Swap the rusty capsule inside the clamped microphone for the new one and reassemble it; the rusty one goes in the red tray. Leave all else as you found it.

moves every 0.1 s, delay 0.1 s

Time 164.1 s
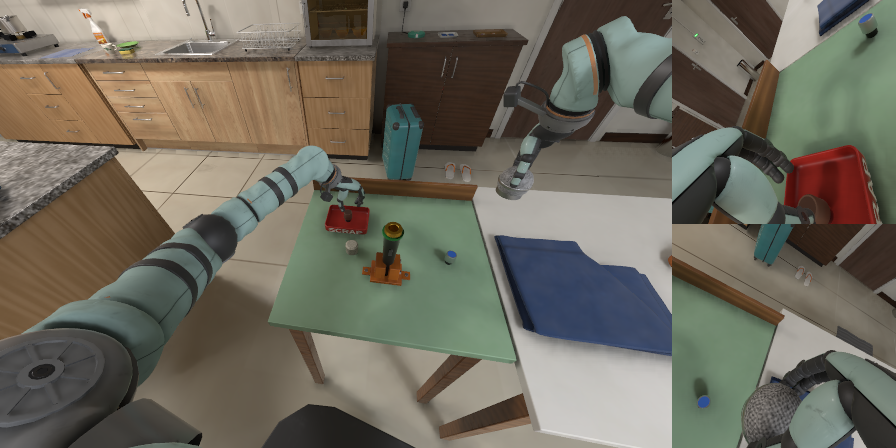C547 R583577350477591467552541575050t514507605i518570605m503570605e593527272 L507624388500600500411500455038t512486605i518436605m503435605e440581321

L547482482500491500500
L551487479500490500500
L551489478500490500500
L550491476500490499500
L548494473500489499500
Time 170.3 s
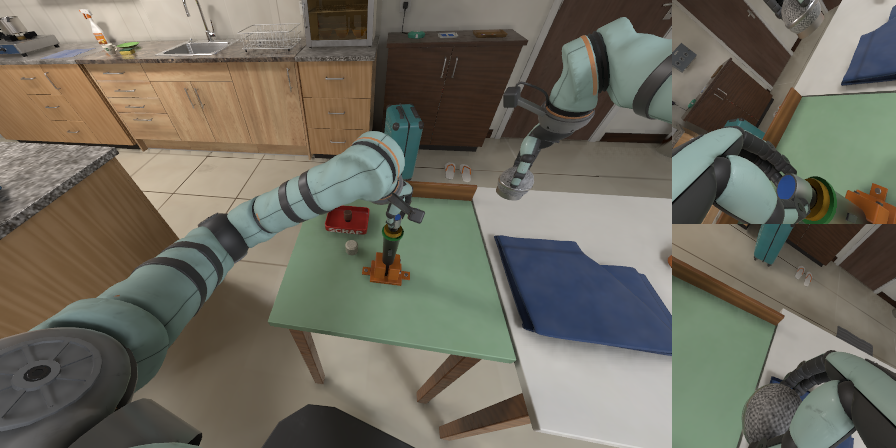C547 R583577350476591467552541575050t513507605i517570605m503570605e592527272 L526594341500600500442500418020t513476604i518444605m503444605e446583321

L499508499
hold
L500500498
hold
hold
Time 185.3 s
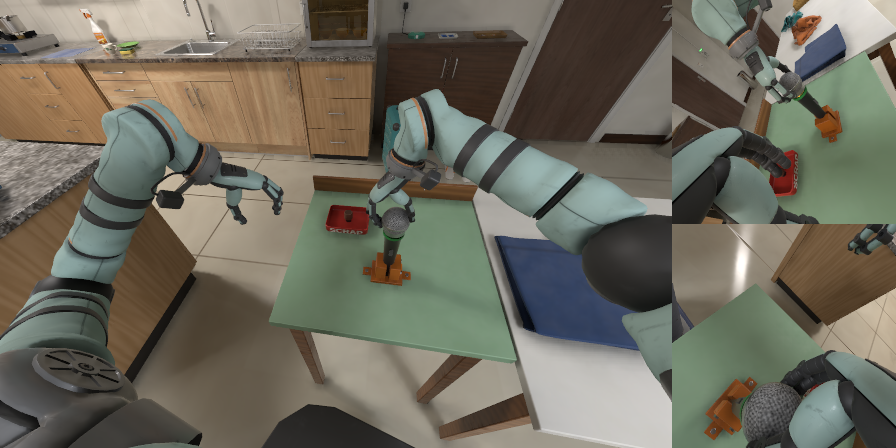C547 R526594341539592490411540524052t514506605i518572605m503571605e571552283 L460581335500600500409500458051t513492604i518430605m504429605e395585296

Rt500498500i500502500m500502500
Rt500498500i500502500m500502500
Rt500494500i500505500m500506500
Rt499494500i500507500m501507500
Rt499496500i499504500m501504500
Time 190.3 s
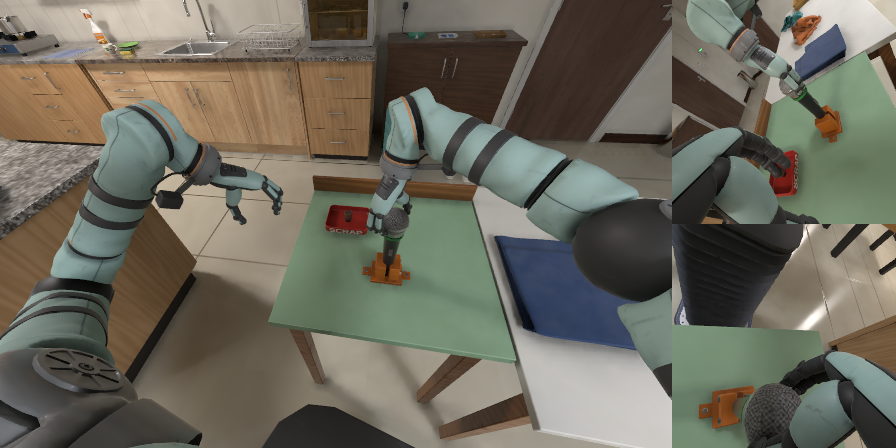C547 R526594341539591512413541472050t513508605i518570605m503570605e567548284 L460581335500600500409500458051t513492604i518430605m504429605e394585296

R500498502501557500500t500525496m500491499
R501498502501554500500
R501498501500545500500
R501498500500534500500t500518498i499488499m500494499
R501498500500519500500t501505500i500497500m500498500
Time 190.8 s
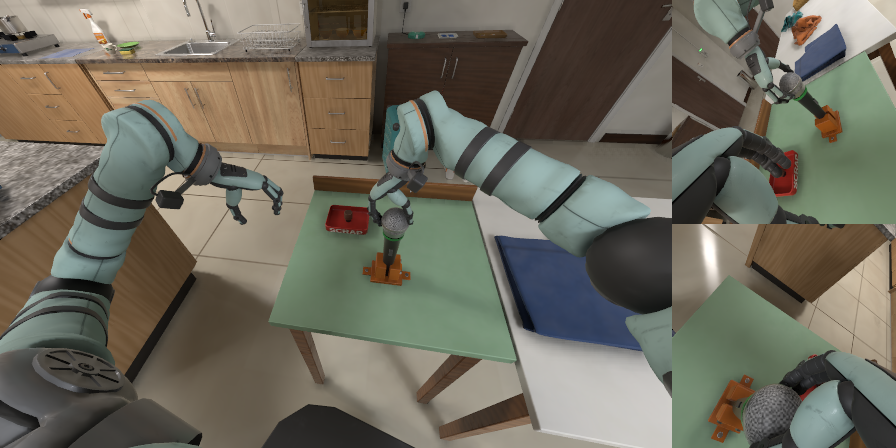C547 R525594341534591477424541551050t512508605i518570605m503571605e573552283 L460581335500600500409500458051t513492604i518430605m504429605e394585296

R501498499t501499500i500501500m500501500
R501498498500501500500t501499500i500501500m500501500
Rt501498500i500502500m500502500
Rt500498500i500502500m500502500
Rt500494500i500506500m500506500
Rt500495500m500505500
R500499498500499500500i499503500
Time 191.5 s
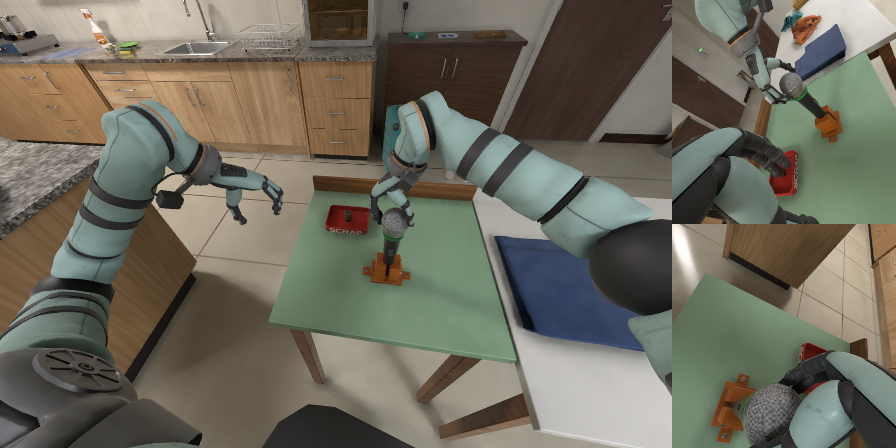C547 R526594341532591475427541555061t512502605i518576606m503576606e573552283 L460581335500600500409500458051t513492604i518430605m504429605e394585296

R500499498500489500500t500499500
R500499497500476500500
R500498496500462500500
R500498495501450500500
R500498495500444500500e485493502
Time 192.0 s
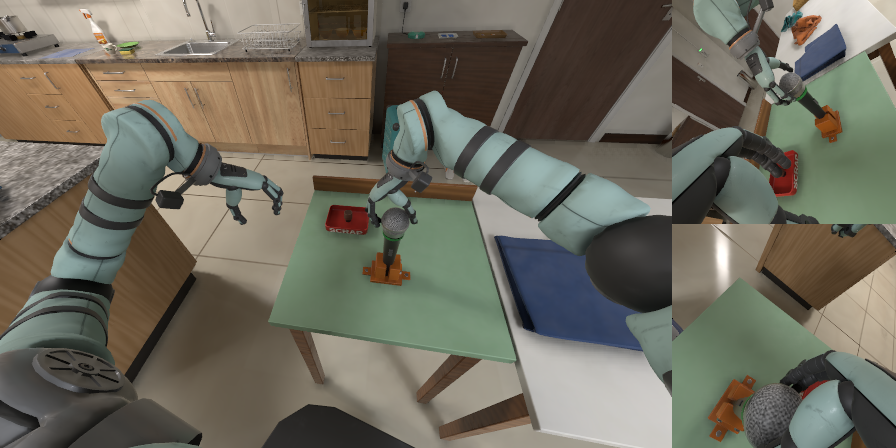C547 R526594341540591492411541518065t512500605i517578606m503578606e570550283 L460581335500600500409500458051t513492604i518430605m504429605e394585296

R501498495500443500500
R503499495500443500500
R503498495500443500500
R504498496500443500500
R504498497500443500500
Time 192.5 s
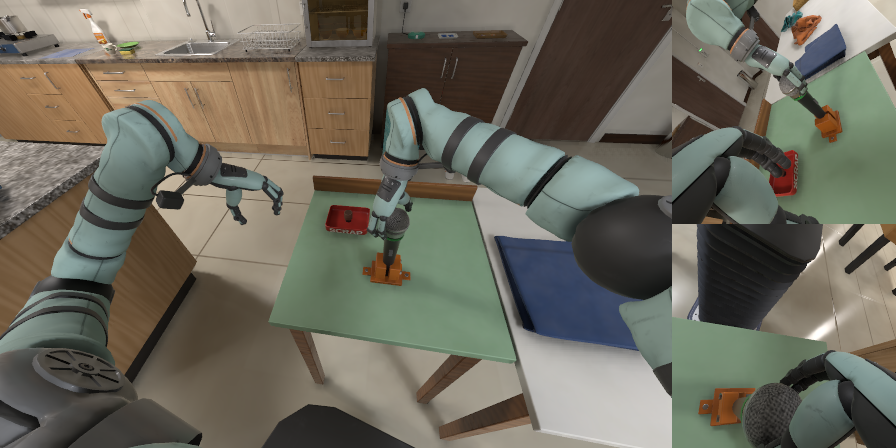C547 R526594341526591531442541430065t512500605i517578606m503578606e565544284 L460581335500600500409500458051t513492604i518430605m504429605e394585296

R504498498500443500500
R504498498501443500500
R504499499501443500500
R504499500500443500500
R503498500500443500500e502492499
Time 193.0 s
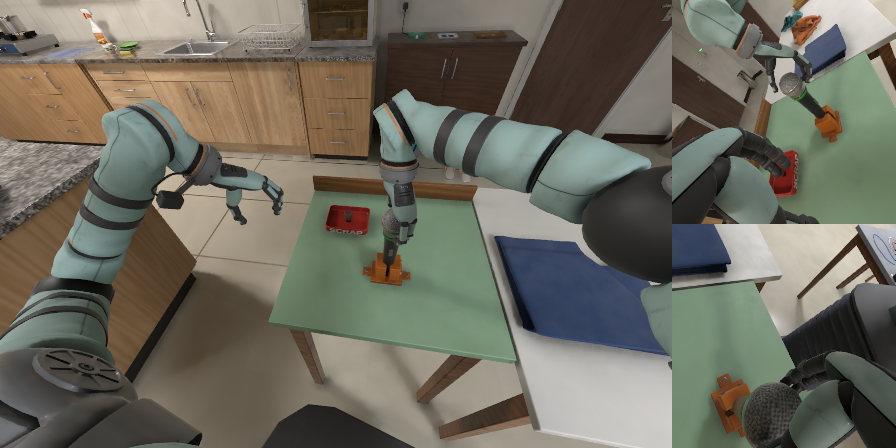C547 R527594341484591538535541416065t512500605i517578606m503578606e563536284 L460581335500600500409500458051t513492604i518430605m504429605e394585296

R503498501500443500500
R503498502500443500500
R501498502500443500500
R500498502501443500500
R499499501500443500500
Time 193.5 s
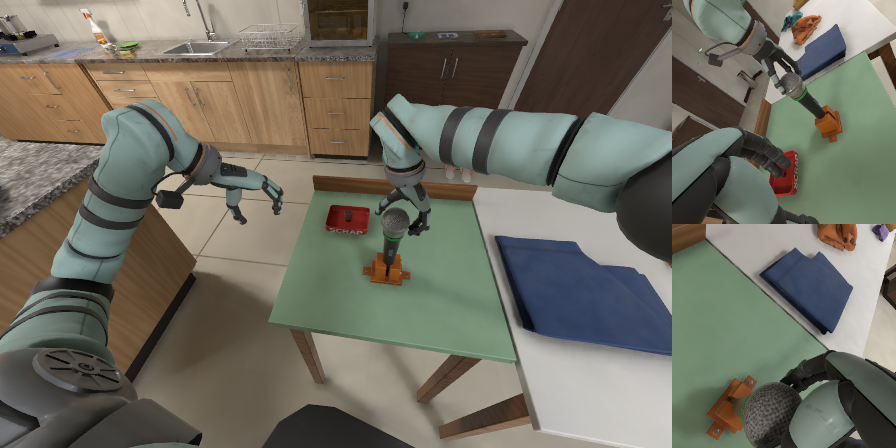C547 R527594342459591504591541492065t512500605i517578606m503578606e567532282 L460581335500600500409500458051t513492604i518430605m504429605e394585296

R499498501500443500500
R499498501500444500500
R499498501501452500500e509506500
R499499500501463500500m500499500
R500499499500478501500t500506500i500494500m500493500
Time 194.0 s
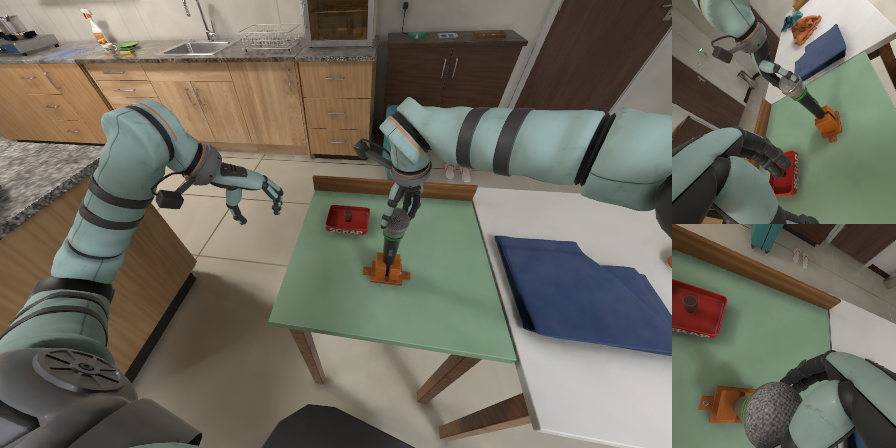C547 R526594342475592468557540572065t512500605i517578606m503578606e572532281 L460581335500600500409500458051t513492604i518430605m504429605e394585296

Rt500510500i500489500m500488500
R501498498500510500500t500510500i500489500m500488500
R501498497500525500500t500506500i500501500m500500499
R502498496500540500500t501505500i500497500m500498499
R502498495500551500500t502515499i500491499m500495498
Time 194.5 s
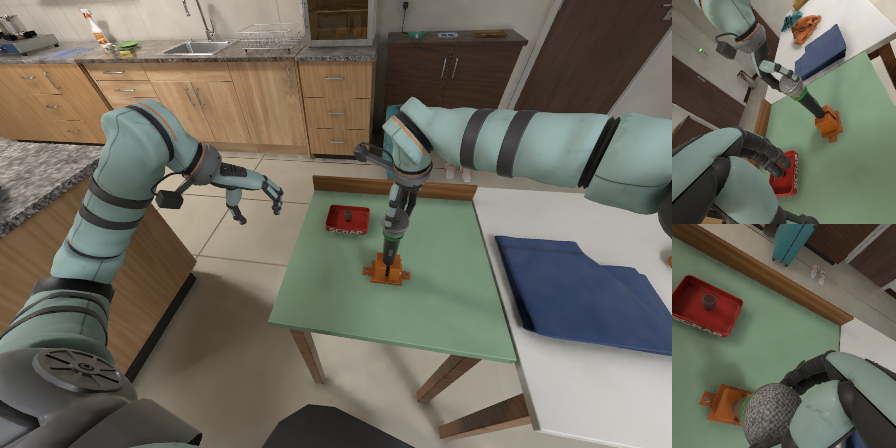C547 R526594342471591471565541565053t512507605i518573606m503572605e571531281 L460581335500600500409500458051t513492604i518430605m504429605e394585295

R502499495500556500500t502522497i499483498m500490498
R501499494500557500500
R501499494500557500500t502524496i499482498m501487499
R500498494500557500500
R499498494500557500500
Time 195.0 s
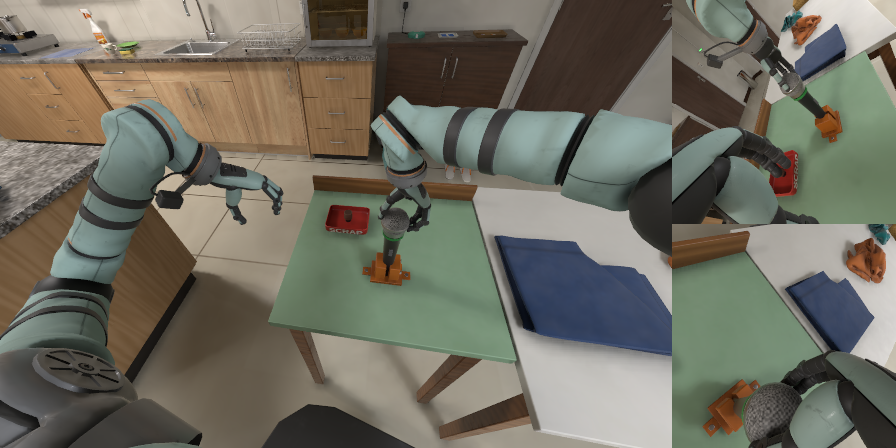C547 R527594341461591512588541475050t513509605i518571605m503571605e566533283 L460581335500600500409500458051t513492604i518430605m504429605e394585295

R498499495500557500500m500488498e490515503
R497499495500557501500
R497499496500556501500
R496499497500556500500
R496499498500557500500
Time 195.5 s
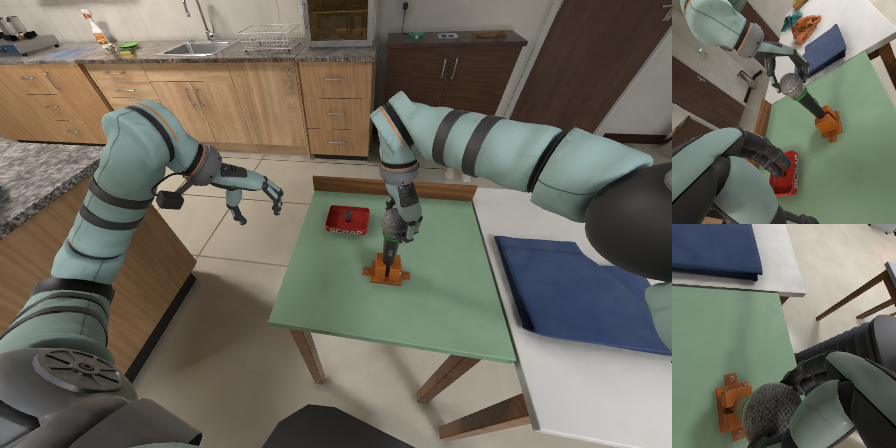C547 R527594341492591540519541411050t513508605i518571605m503571605e562539284 L460581335500600500409500458051t513492604i518430605m504429605e394585296

R496498498501557501500
R496498499501557500500
R497499500500556500500
R497498501500556500500e507516499
R498498501501557500500
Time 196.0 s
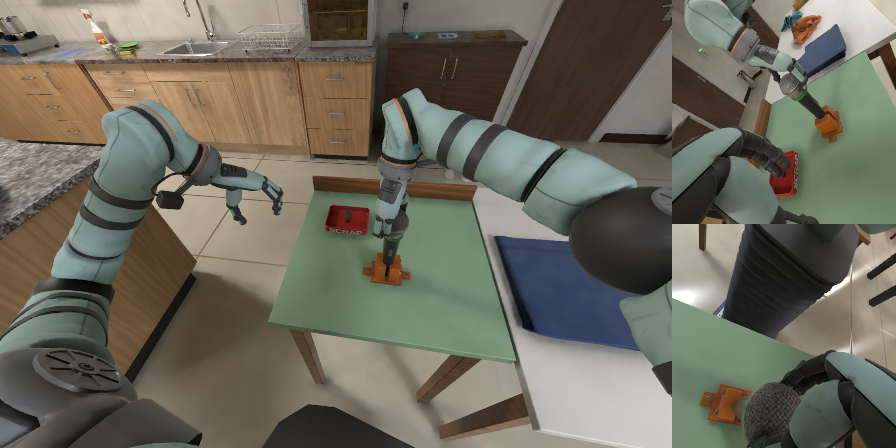C547 R526594341531591526431541441050t514508605i518570605m503570605e565546284 L460581335500600500409500458051t513492604i518430605m504429605e394585296

R499498502501557500500
R500498502501557500500
R501498501500556500500t499525495m501490498
R501498501500548501500
R501498501501537500500t500522497i499486499m501491499
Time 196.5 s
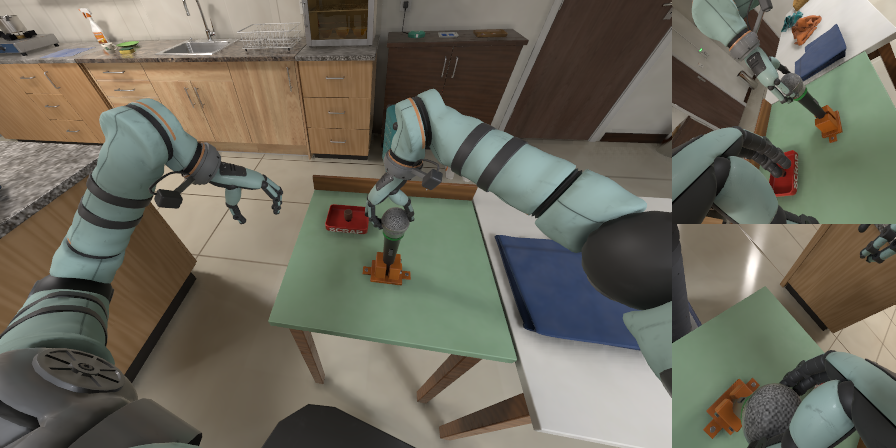C547 R526594341538591486414541531050t512508605i518570605m503570605e572552283 L460581335500600500409500458051t513492604i518430605m504429605e394584295

R501498500501523500500t501509500i500494500m500496500
R501498499500509500500t501500500i500501500m499500500
Rt501499500i500501500m499501500
Rt501499500i500502500m500502500
Rt501498500i500502500m500502500
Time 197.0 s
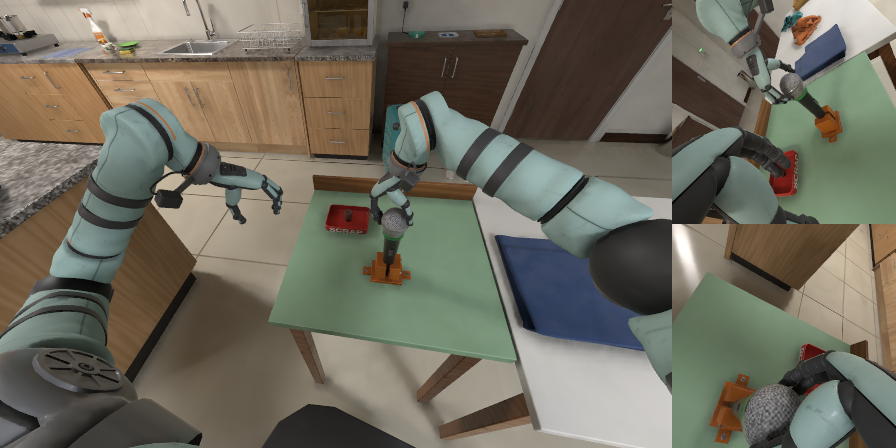C547 R526594341533591476426541554056t513505605i519573606m503573606e573552283 L460581335500600500409500458051t513492604i518430605m504429605e394584296

Rt500496500i499505500m500505500
Rt500495500i499505500m500506500
Rt500497500
R500499498500495500500
R500499497500482500500
R500498496500467500500
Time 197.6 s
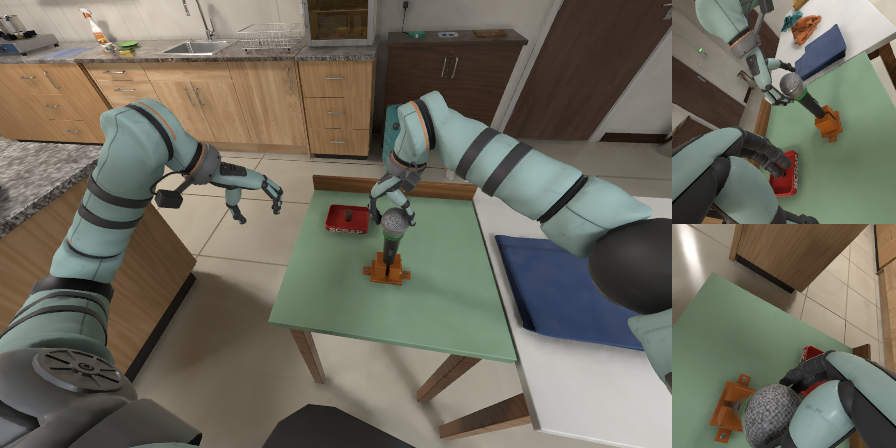C547 R525594341536591480420541545065t513501605i518578606m503578606e572552283 L460581335500600500409500458051t513492604i518430605m504429605e394584296

R500498495500454500500
R501498495500446500500
R501498495500443500500
R502498495500443500500
R503498495501443500500
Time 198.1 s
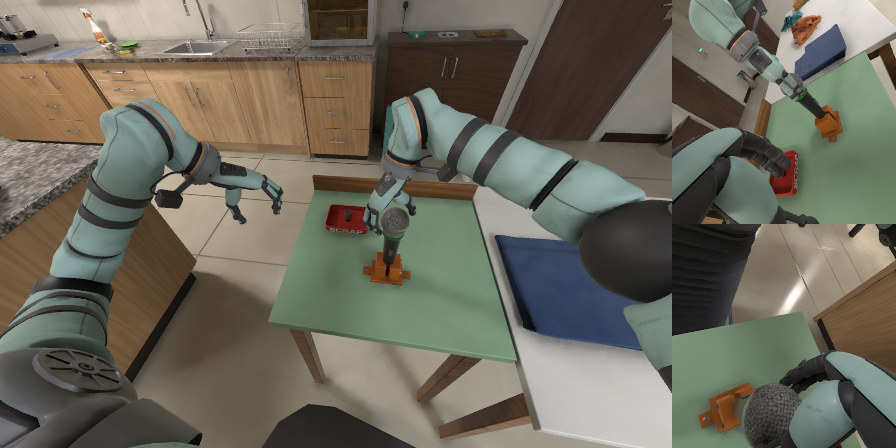C547 R526594341536591519419541458065t513501605i518578606m503578606e567546284 L460581335500600500409500458051t513492604i518430605m504429605e394584296

R503498496500443500500e487492500
R504499497500443500500
R504499497500443500500
R504498498500443500500
R504498499500443500500
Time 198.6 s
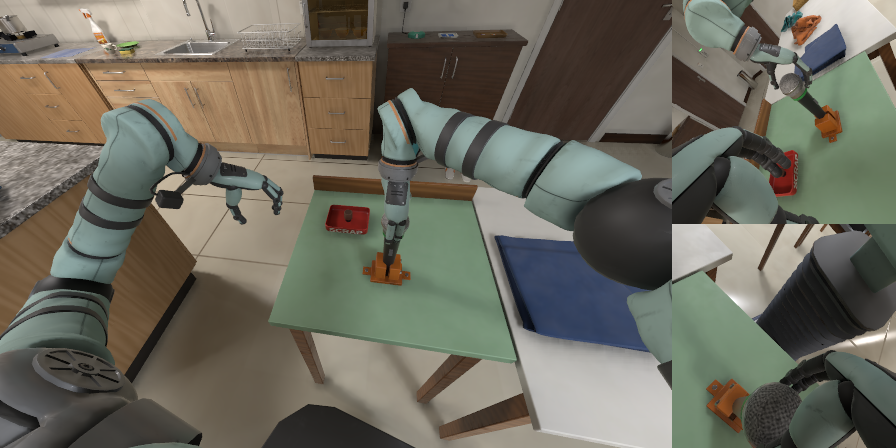C547 R526594341500591541499541409065t513501605i518578606m503578606e563540284 L460581335500600500409500458051t513492604i518430605m504429605e394585296

R504498500501443500500
R503498500501443500500
R503499501500443499500
R503498502500443499500
R501498501500444500500
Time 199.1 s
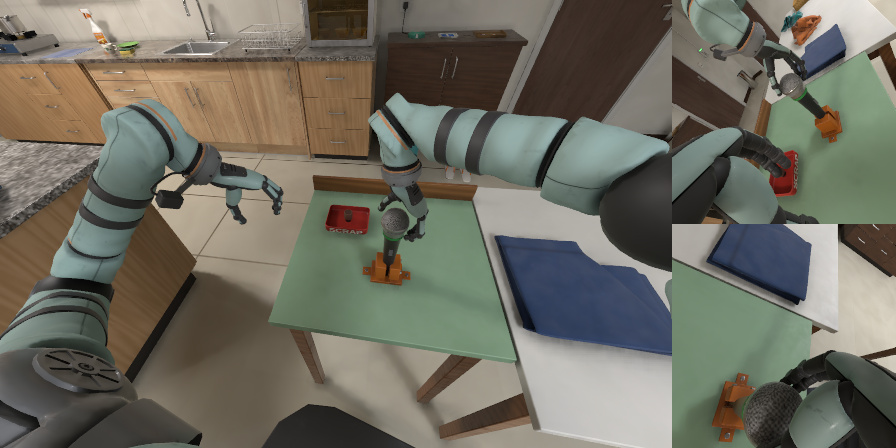C547 R527594341465591520581540457065t513501605i518578606m503578606e565533283 L460581335500600500409500458051t513492604i518430605m504429605e394585296

R500498501500443500500e510498498
R501498502500443500500
R500499502500449500500
R499499501500459500500
R499498500500472500500t500505500i500497500m501496500
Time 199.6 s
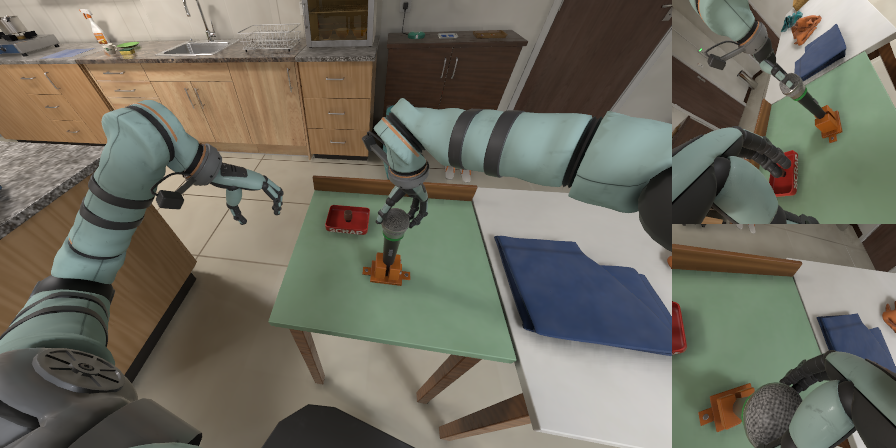C547 R526594342465592481581540543065t513501605i518578606m503578606e570532282 L460581335500600500409500458051t513492604i518430605m504429605e394585296

R500498499500486501500t500510500i500491500m501490500
R501498498500502501500t500511500i500490500m500489500
R502499497500519500500t500509500i500494500m500493500
R501499496500534500500t500506500i500498500m500499499
R501498495500547500500t501516499i499492500m500496499
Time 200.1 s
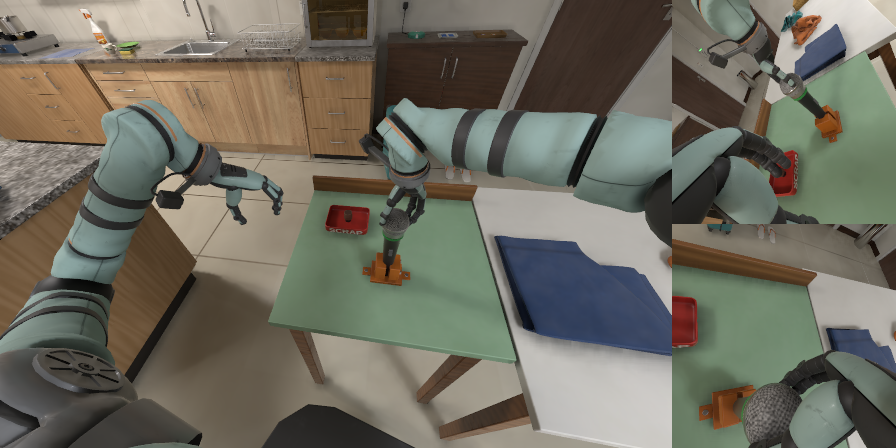C547 R526594342462591487586541530053t512507605i518572606m504573606e569531282 L460581335500600500409500458051t513492604i518430605m504429605e394585295

R501498494500554500500t502524496i499486499m500493498
R500499494500556500500
R500499494500556500500t502524496i499482498m500489498
R499499495500556500500
R498499495500556500500e491515503
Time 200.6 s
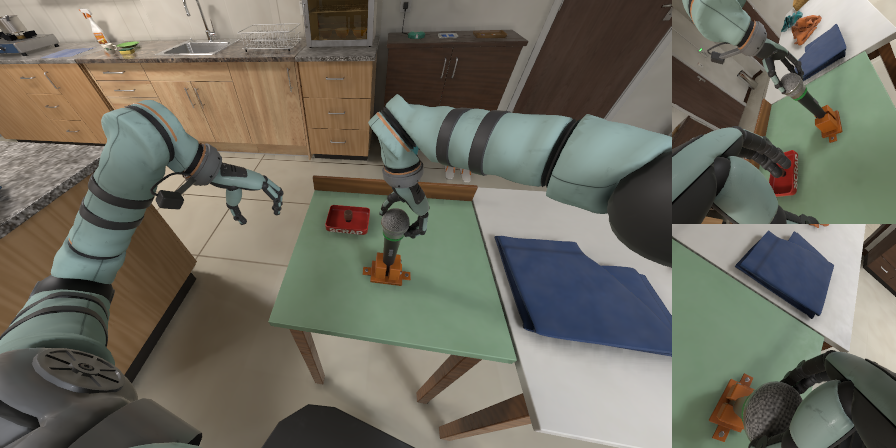C547 R527594341470591527569541440050t513509605i518572606m503572605e564534283 L460581335500600500409500458051t513492604i518430605m504429605e394585295

R497499495500556500500i499483498e493517503
R497499496500557500500
R497499497501557500500
R496498498501556501500
R496498498500556501500
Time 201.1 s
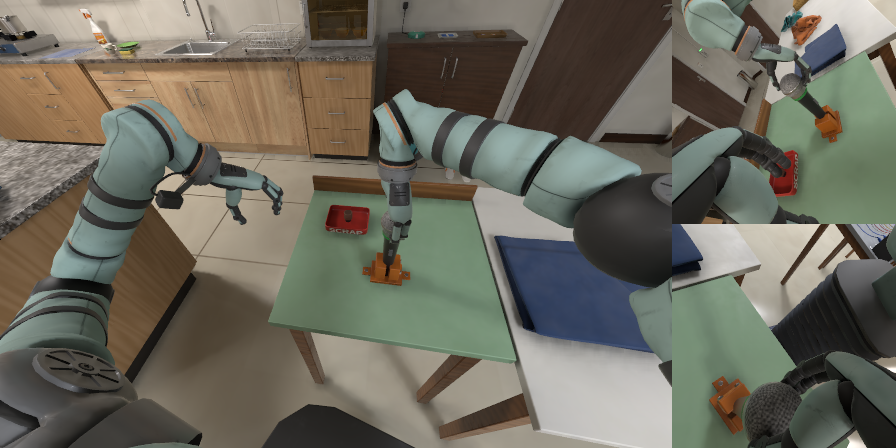C547 R526594341509591540479541411050t514509605i518572606m503571605e563542284 L460581335500600500409500458051t513492604i518430605m504429605e394585295

R497499499500556500500
R497499500500557500500t500525495m501491499
R497498501501557500500
R498498501501556500500e510515499
R499498501501556500500
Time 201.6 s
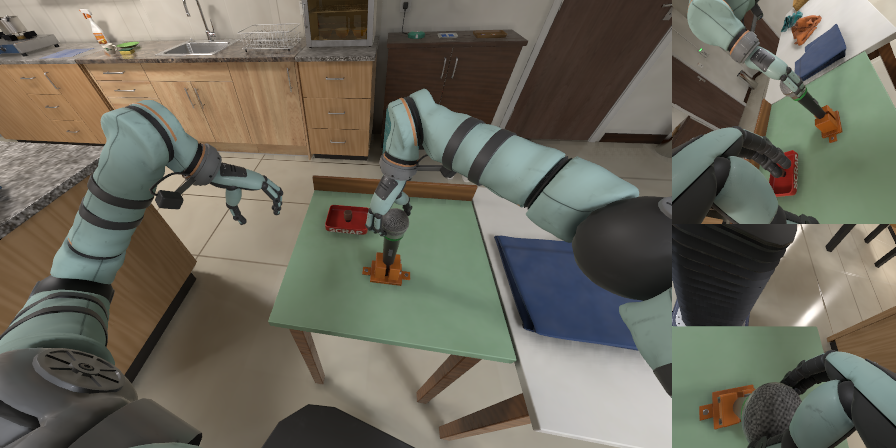C547 R526595341540591511412541476050t513508605i518571605m504571605e567548284 L460581335500600500409500458051t513492604i518430605m504429605e394585295

R499498502501557500500
R500498502501557500500
R501498502501556500500
R502498502500552500500
R502498501500542500500t505526495i499485498
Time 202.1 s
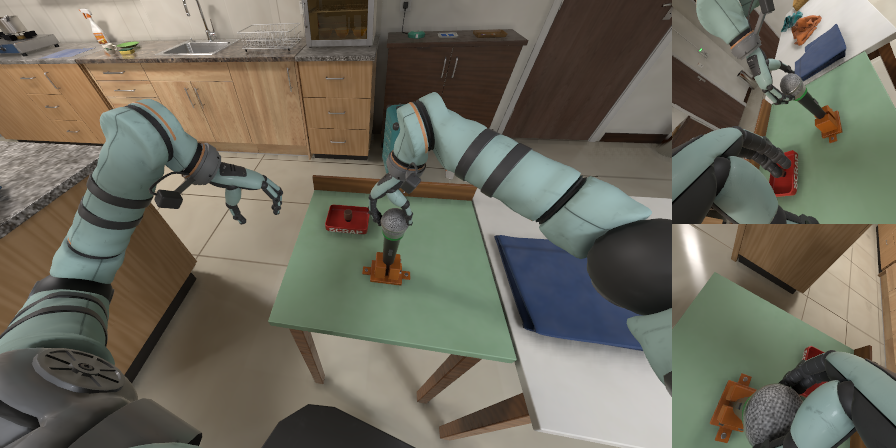C547 R525594341529591471435541564050t508508604i519570605m504572605e573553283 L460581335500600500409500458051t513492604i518430605m504429605e394585296

R502498501501529500500t508526495
R502498501501514500500t511526496
hold
hold
Rt511526495i496486498m499490498
R501498499500500499500t506515499i498492499m499495499
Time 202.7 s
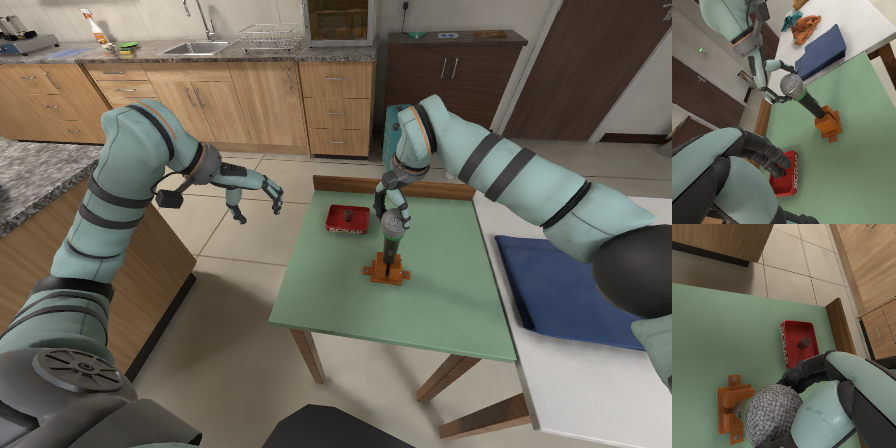C547 R525595341520592465453540578050t509508604i520570605m505572605e575554282 L460581336500600500409500458051t513492604i518430605m504429605e394585296

R501498499500499499500t500501500i500499500m500499500
R502498499500498499500t499499500i501501500m500501500
R502498499501497499500t499499500i500502500m500502500
R500494500501497499500t499499500i500502500m500502500
R498486503t499498500i500502500m500503500
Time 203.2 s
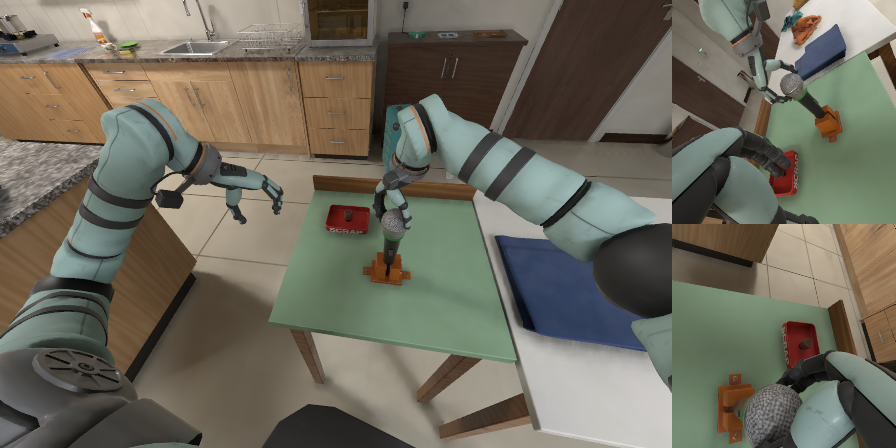C547 R526594341522592466450540577055t509506604i520572605m505574605e574553282 L460581335500600500409500458051t513492604i518430605m504429605e394585296

R495476506t501492500i499507500m500507500
R493465507500499500500t502488500i499512500m499512500
R499461499500496500500t503489500i498509500m499511500
R510466480500492500500i498507500m499506500e517487496
R520473465500489500500t502498500m500501500
